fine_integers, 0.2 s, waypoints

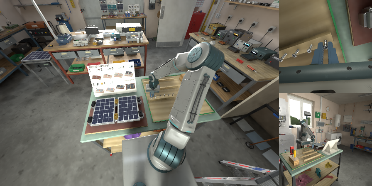R 506 -61 79, -1 0 -100, 26 97 -1, 9. Base. Camera 1 137 737, 64 -11 -76, -17 -99 0
50610,-6072,7919,-4082,-31064,94,944,0,0,0

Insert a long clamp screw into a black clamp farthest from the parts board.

50516,-6055,11910,-4099,-31069,91,22,-23,0,-3
